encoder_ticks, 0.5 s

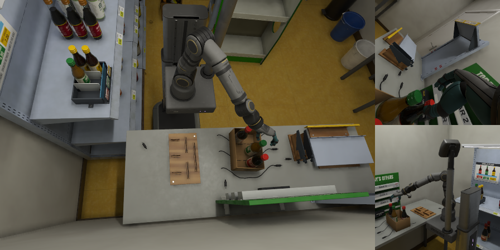R joints -72 3 -34 115 72 11 -91, 425 346 246, 36 20 -91, 43 83 35, 47, tips 13 10 105, 18 69 105, 4 69 106. Torso joints 536. Base. Camera 650 -109 1098, -34 11 -93, 7 99 9
1229,2084,1666,3356,2869,2177,1016,47,13,10,105,18,69,105,4,69,106,536,0,0,2048

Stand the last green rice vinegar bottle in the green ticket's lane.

1248,2128,1691,3352,3078,2208,814,47,13,10,105,17,70,105,4,69,106,536,0,0,2048
